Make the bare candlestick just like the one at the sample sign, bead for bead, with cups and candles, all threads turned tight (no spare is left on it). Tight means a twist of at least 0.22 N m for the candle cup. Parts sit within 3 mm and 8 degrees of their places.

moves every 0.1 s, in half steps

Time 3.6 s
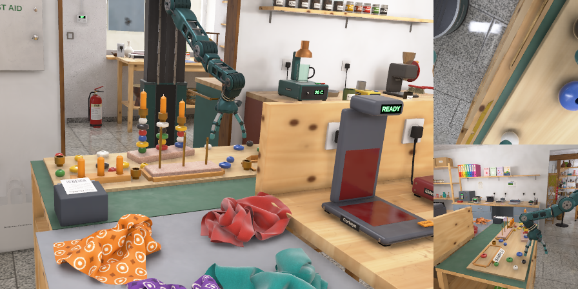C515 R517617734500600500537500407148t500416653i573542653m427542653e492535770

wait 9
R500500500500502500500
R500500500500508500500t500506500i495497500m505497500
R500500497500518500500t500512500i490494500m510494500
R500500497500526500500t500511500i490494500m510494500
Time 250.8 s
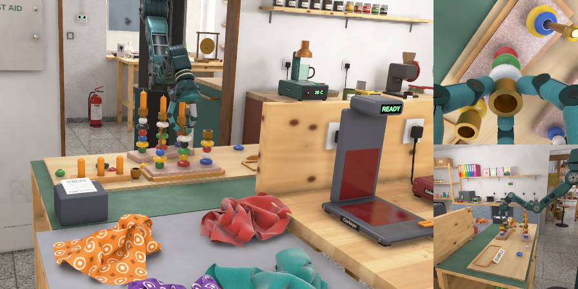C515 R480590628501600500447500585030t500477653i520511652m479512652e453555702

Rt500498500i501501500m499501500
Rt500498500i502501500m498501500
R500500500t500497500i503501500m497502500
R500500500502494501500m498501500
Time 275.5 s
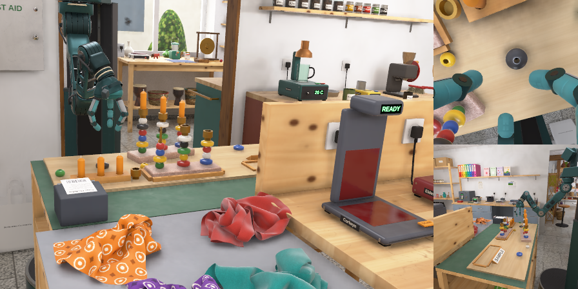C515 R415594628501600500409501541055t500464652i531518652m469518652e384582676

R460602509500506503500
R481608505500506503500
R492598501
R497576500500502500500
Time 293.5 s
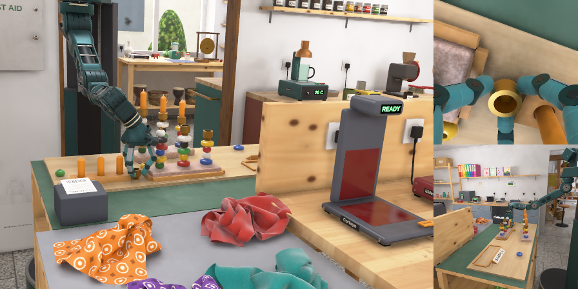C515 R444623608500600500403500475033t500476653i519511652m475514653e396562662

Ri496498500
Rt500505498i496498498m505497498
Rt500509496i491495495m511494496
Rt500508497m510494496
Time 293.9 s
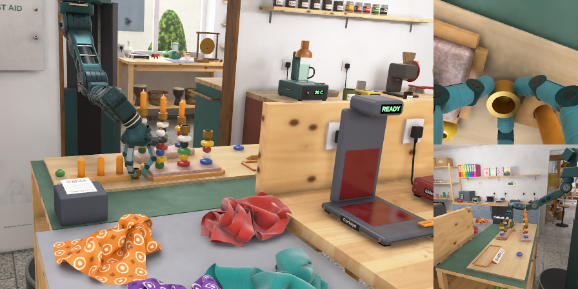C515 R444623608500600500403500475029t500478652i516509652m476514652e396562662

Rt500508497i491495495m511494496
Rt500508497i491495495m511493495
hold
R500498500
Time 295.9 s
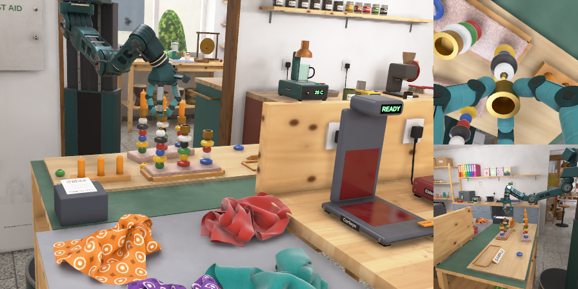C515 R462577618500600500412500453028t500478652i515509651m477513652e411543660

R500516500m512494495
Rt500508497i491496496m512494495
hold
hold
R498502499
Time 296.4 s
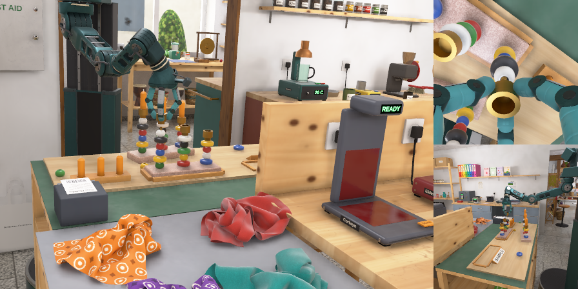C515 R462579618500600500413500451028t500478652i516509652m477513652e411544660

R498506499
R499510502
R499510502
R500508500
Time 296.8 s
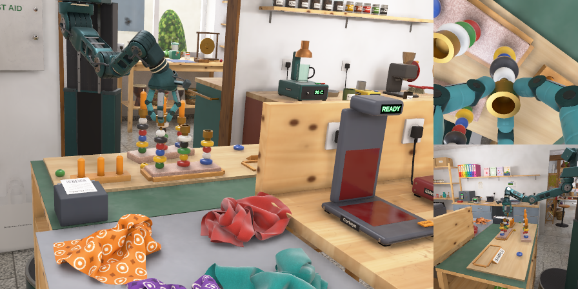C515 R462580618500600500413500451028t500478652i516509652m477513652e410545660

R500508500
R500508500i491496496m512495495
R500508500i491496496m512495495
R500508500i491496496m512495495
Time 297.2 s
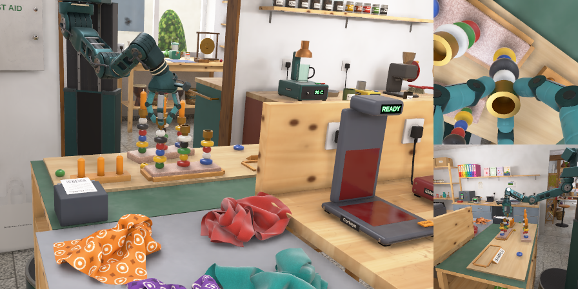C515 R462582618500600500413500451028t500478652i516509652m477513652e410546661

R500510500i491496496m512495495
R498508499i491496496m512495495
R500500500t500510496i490495495m514494495
Rt500511495i488494494m515493494
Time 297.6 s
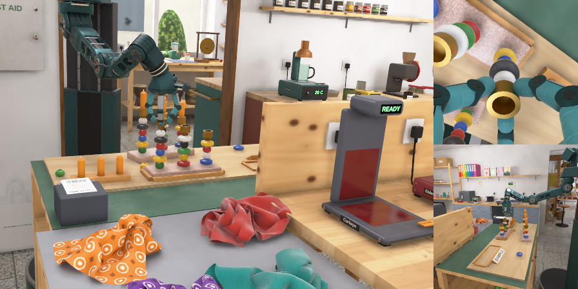C515 R462583618500600500413500451028t500478652i516509652m477513652e410546661

Ri488494494m515493494
Ri488494494m516493493
Ri488494494m516493493
Ri488494494m516493493
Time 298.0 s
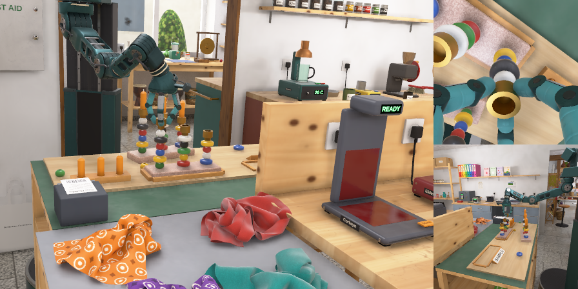C515 R462583618500600500413500451028t500479652i516509652m477513652e410546661

Rt500510496i489495495m515494494
R498500499500512500500t500508497i492496496m512495496
R498500499500530500500t500507497i492497497m511496496
R499500502500556500500i493497497m511496496
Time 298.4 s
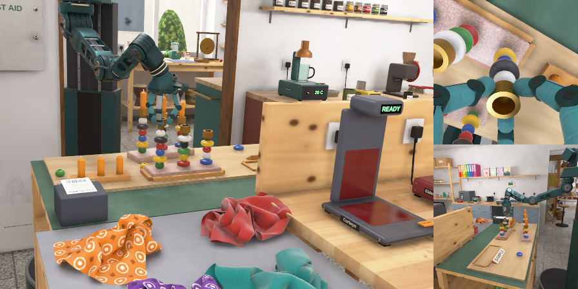C515 R462583618500600500407500464028t500478652i516509652m477513652e410548661

R499500502500580500500i493497497m511496496
R500500500498592499500i493497497m511496496
R502500501498596499500t500508497i492496496m512496496
R503500502498584499500t500504499i496498498m506498498
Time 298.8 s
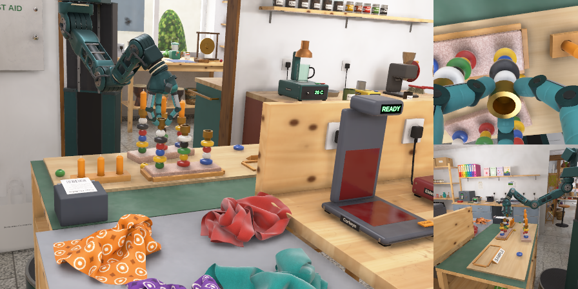C515 R461583618500600500404500529028t500479652i516509652m477513652e409558667

R504500501500566500500t500499500i499500500m501500500
R504500501500540500500i501500500m499500500
Rt500498500i501501500m499501500
R503502500499490502500t500497500i501500499m498501499
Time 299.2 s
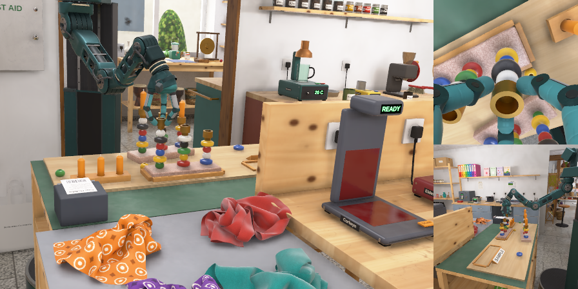C515 R462583618500600500413500550033t500477652i519511653m475515652e410560670

R502502501500464500500m499501500
R500500500500434500500
R498500499500406500500m501500500
R498500499500390500500m502499500
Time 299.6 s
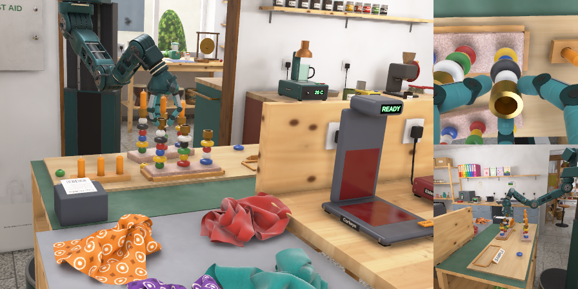C515 R462583618500600500400500499035t500475652i519511652m474515652e409557666

R498500499500386500500t500499500i501500500m500500501
R500498500501398498500t500504501i497498501m503498501
R500498500501422498500t500504501m504498501
R499498502501452498500t500504500m505497499
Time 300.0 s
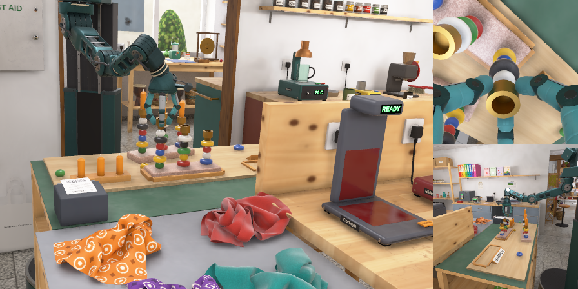C515 R462583619500600500422500438031t500476653i518510653m476514653e410544660

Rt500499500i495497500m502499500
R498500499500510500500t500505498i495497498m505497498
R498500499500536500500t500509497i490494495m510494496
R500500500500568500500t500511496i490494494m511494495
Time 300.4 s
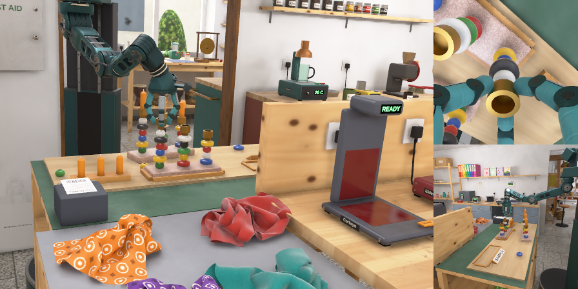C515 R462583618500600500414500448028t500477653i516509653m478513653e410544660

R500500500499596502500
R500500500500610500500m511493495
R500498500500614500500t500510496i489493494m512493495
R502498501500600500500t500505498i495497497m506497498
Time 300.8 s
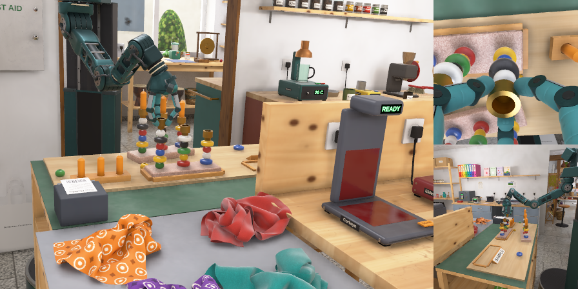C515 R461583618500600500403500524028t500478653i516509653m478513653e409557666

R504498501498578499500t500499500i500500501m499500500
R504498501498550499500i501500500
Rt500498500i501500500m499501500
R503502500499490502500t500497500i500500499m499501500
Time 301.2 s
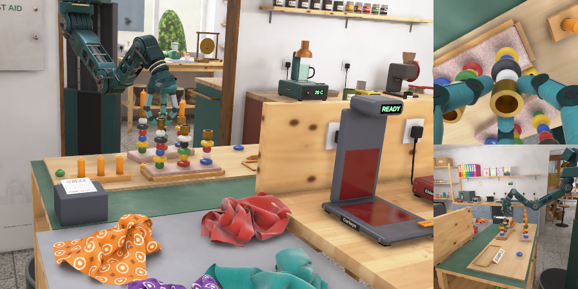C515 R461583618501600500414501551033t500476653i519511654m476514653e410561670

R500502500499462502500t500496500i501501499m498501500
R497500500500432500500t500496500i502501499m497502500
R498500499502406501500m498501500
R500500500500390500500m501500500
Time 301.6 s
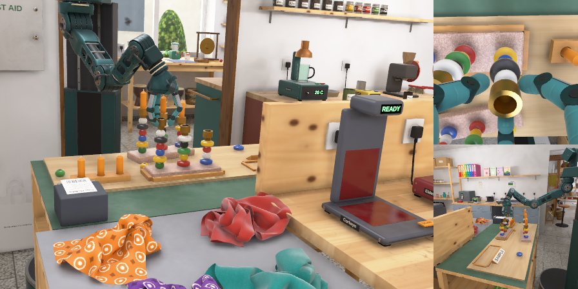C515 R461583619499600500400499499039t500472653i521512653m473515653e409557666

R500500500500386500500t500501500
R500498500501400498500t500506500i495497500m506497500
R500498500501422498500i495497500m506497500
R500500500501452498500t500506500i495497500m506497500
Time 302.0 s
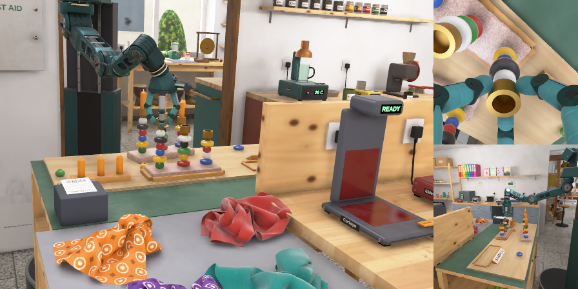C515 R462583619500600500422500438031t500476653i518511653m478513654e410544660

R500500500500480500500t500501499m502499499
R498500499500510500500t500505498i494497497m507496497
R500500500500536500500t500509496i489494494m512493494
R498500499500568500500t500513495i485492492m516491492
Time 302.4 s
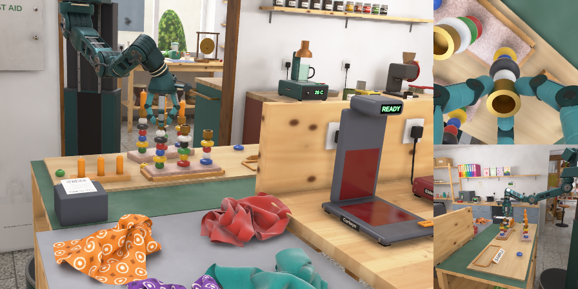C515 R462583619500600500414500449028t500477653i517510652m479512653e410545660

R500500500500594500500t500512495
R500498500500610500500
R500498500500614500500i487493493m514492493
R502498501498602499500t500505498i494496497m507496497
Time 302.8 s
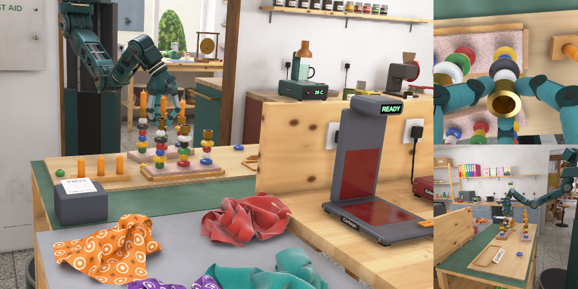C515 R461583619500600500403500524028t500478652i517510652m479512653e409558667

R503498500498578499500t500499500i500500501m501500500
R503498500500548500500i501500500m499500500
R503498500499522502500t500498500i501500500m499501500
R503500500499490502500t500497500i501501499m499501499
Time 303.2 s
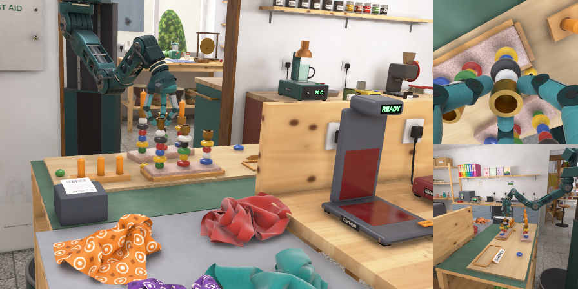C515 R461583619500600500414500551032t500476652i519511653m476514653e410561670

R502502501499462502500t500496500i502501499m498501499
R499502502500432500500m498501500
R497500500502406501500t500499500i501501499
R498498499500390500500m501500500
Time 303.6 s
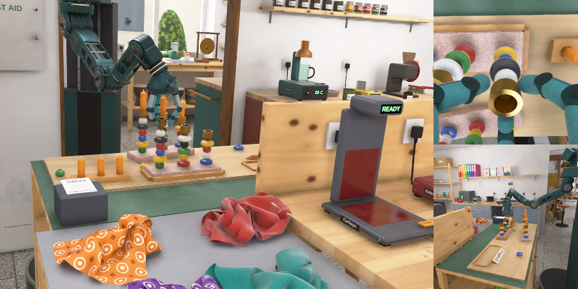C515 R461583619499600500400499509037t500473652i521512652m475515653e409557666

R500500497501386498500
R500500500501400498500t500505500i497498501m505497500
R500498500501422498500
R500498503501452498500t500505500i496498500m505497500
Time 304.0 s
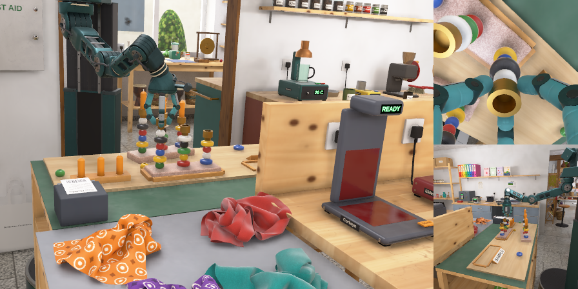C515 R462583619500600500422500438031t500476653i519511653m478513653e410544660

R500498500500480500500t500500499i495497500m501499500
Rt500502499i497499499m503498499
R500500500500500500500t500506497i492496496m508495496
Rt500511496i488493493m513492493
